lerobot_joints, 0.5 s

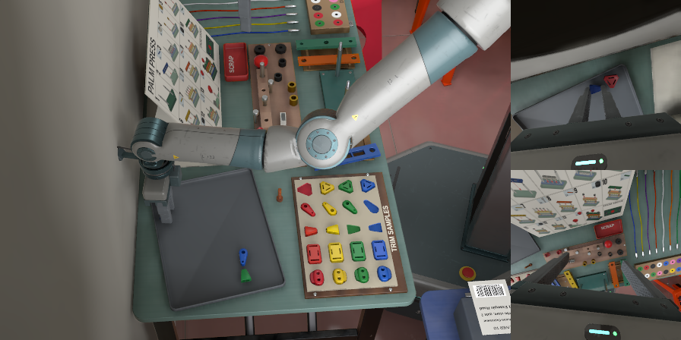R joints 90 4 -100 84 -89 80 -100, 596 85 977, 0 0 -100, 0 -100 0, 128. L joints 39 35 -18 51 38 -88 6, 654 551 742, 0 0 -100, 27 -96 0, 25. Torso joints 784. Camera 170 1288 2029, 21 -57 -80, -95 -32 -2
{"right_j1.pos": 90.1, "right_j2.pos": 4.0, "right_j3.pos": -99.8, "right_j4.pos": 83.7, "right_j5.pos": -88.9, "right_j6.pos": 80.3, "right_j7.pos": -100.3, "right_grip.pos": 100, "left_j1.pos": 39.5, "left_j2.pos": 34.6, "left_j3.pos": -17.7, "left_j4.pos": 50.8, "left_j5.pos": 37.8, "left_j6.pos": -87.7, "left_j7.pos": 5.9, "left_grip.pos": 20, "t1.pos": 784.0}

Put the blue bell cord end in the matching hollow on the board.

{"right_j1.pos": 90.2, "right_j2.pos": 4.0, "right_j3.pos": -99.8, "right_j4.pos": 83.8, "right_j5.pos": -88.9, "right_j6.pos": 80.3, "right_j7.pos": -100.3, "right_grip.pos": 100, "left_j1.pos": 35.0, "left_j2.pos": 37.2, "left_j3.pos": -14.8, "left_j4.pos": 63.0, "left_j5.pos": 38.8, "left_j6.pos": -94.6, "left_j7.pos": 14.6, "left_grip.pos": 17, "t1.pos": 783.9}
